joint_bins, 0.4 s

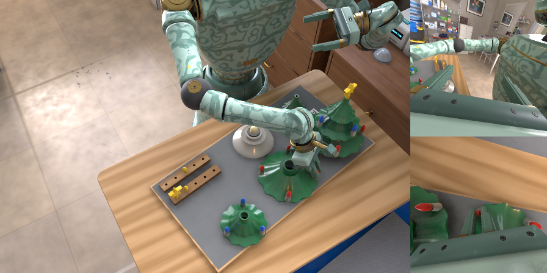R joints 92 15 -81 68 -131 77 -9, 682 -26 51, 33 28 -90, 65 -76 0, 12. L joints 53 29 -11 124 -89 98 -58, 383 82 308, -29 -94 -16, -96 29 3, 110. Torso joints 196. Base. Camera 1138 -502 1115, -54 17 -82, 36 93 -5

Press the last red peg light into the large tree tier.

128 128 129 128 130 129 127 55 128 128 128 128 128 128 128 255 128 128 128 128
